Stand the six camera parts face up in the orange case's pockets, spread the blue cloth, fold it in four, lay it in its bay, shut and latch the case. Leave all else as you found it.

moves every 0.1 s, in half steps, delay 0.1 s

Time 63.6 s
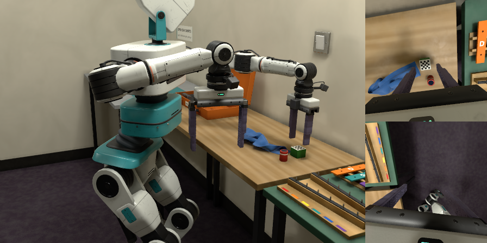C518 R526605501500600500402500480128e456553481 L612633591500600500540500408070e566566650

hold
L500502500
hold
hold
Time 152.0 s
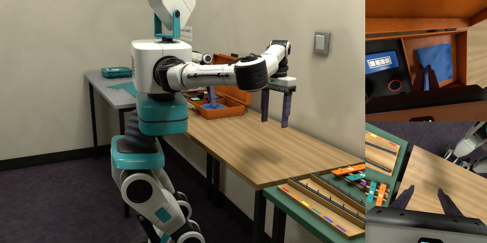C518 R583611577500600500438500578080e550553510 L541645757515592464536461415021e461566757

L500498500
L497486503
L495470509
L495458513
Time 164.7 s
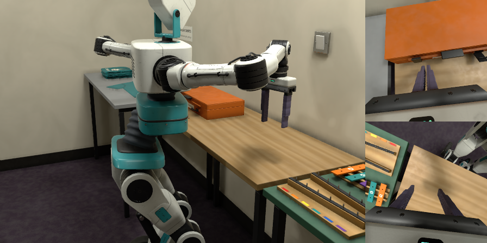C518 R583611576500600500438500578080e550552510 L489635772545588515538496408006e401556717

L539508386478510500500e500494500
L540506384476510499500
L539508386476510499500
L536510394480510500500
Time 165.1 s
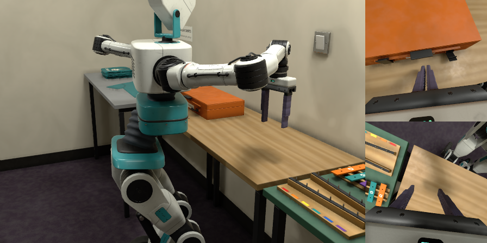C518 R583611576500600500438500578080e550552510 L497636747546589497532480407006e402554718

L529518414485506500500e513504521
L526524437491504499500e514506524
L526528459e519510529
L525528477e522510532
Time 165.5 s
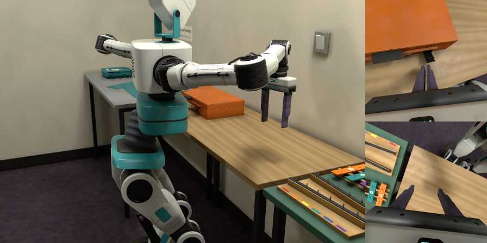C518 R583611577500600500438500578080e550552510 L504641729546588487528472408006e405555724

L524510494
L521488504
L518474508
L517468510
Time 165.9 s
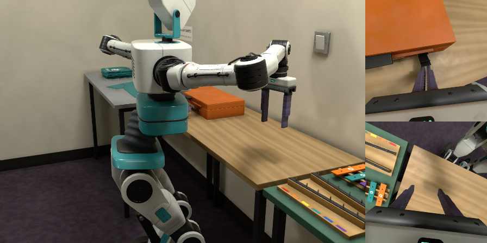C518 R583611576500600500438500578080e549552510 L508641728545588486528472408006e408555728

L520468511
L522474510
L521480509
L519486509
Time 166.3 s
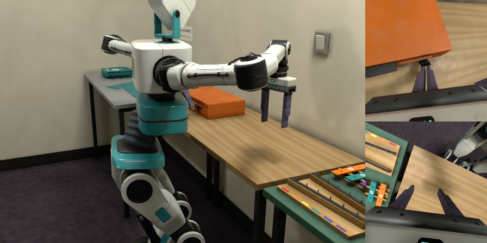C518 R583611577500600500438500578080e550552510 L512635730545588487528472408006e410556731

L516492508
L511496506
L508498503
hold
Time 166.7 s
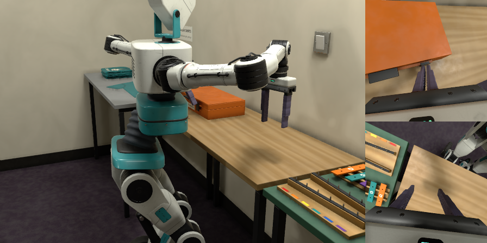C518 R583611576500600500438500578080e550552510 L515634731545588486528472408006e412556733

hold
hold
L490492498
L475482493
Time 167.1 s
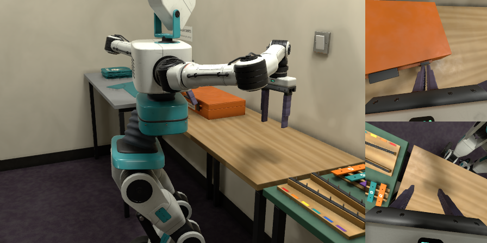C518 R583611577500600500438500578080e549552510 L515633731545588486528472408006e411556732

L462474487e461500453
L458468492501500502540
L462458512504498505540
L469450535509496505540
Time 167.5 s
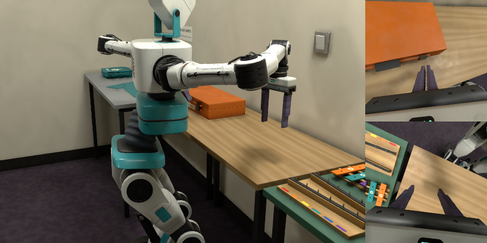C518 R583611577500600500438500578080e550552510 L506625731545589489529474408006e404554722

L476442558512494508540
L481434573515494509540
L485432578515494511540e511486515
L487434577515492511540
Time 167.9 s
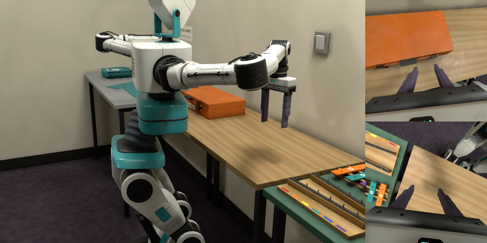C518 R583611576500600500438500578080e550552510 L501611745539592500534486407075e404551721

L488436574515492509540
L487442568514494507533
L489456552511496506500
L492472534509496505500
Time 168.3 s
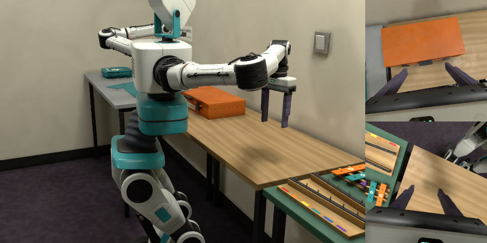C518 R583611577500600500438500578080e550552510 L498598760533594511539497408128e407547725

L498486516
hold
hold
hold
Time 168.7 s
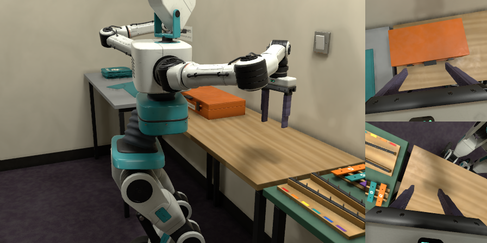C518 R583611577500600500438500578080e550552510 L498597762532594513540499408128e408546725

hold
hold
hold
hold
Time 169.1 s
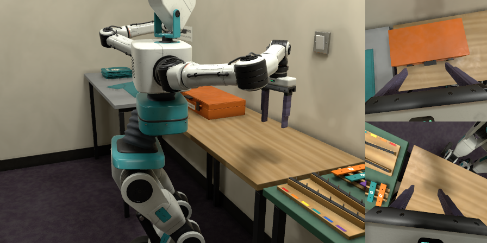C518 R583611577500600500438500578080e550552510 L498597762532594513540499408128e408546725

hold
hold
hold
hold
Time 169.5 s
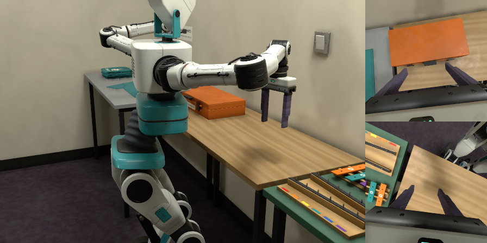C518 R583611577500600500438500578080e550552510 L498597762532594513540499408128e408546725

done
